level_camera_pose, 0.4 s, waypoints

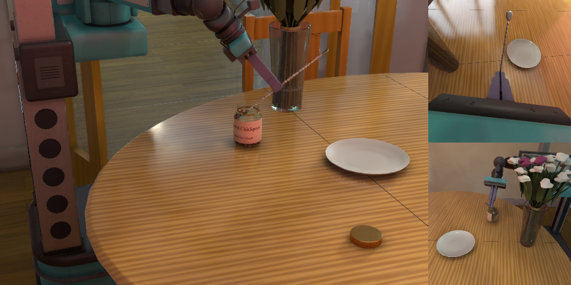R 152 526 1481, 63 77 4, 6 0 -100, 3. Camera 686, 0 42 91, 100 1 0
R538632620563577504506500400003

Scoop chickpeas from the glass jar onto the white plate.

R543632621551586503506500400000
